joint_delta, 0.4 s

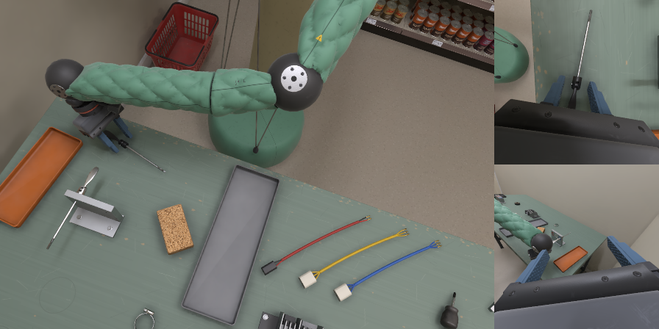R joints -1 40 18 116 93 -58 113, 698 -455 361, 69 68 -23, 71 -58 40, 110. L joints 57 1 -87 69 -133 106 156, 736 -145 19, 3 46 -89, 100 -7 0, 44. Torso joints 901. Camera 993 280 847, -41 -11 -91, -48 87 11

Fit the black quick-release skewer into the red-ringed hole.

L500499501497501499498456
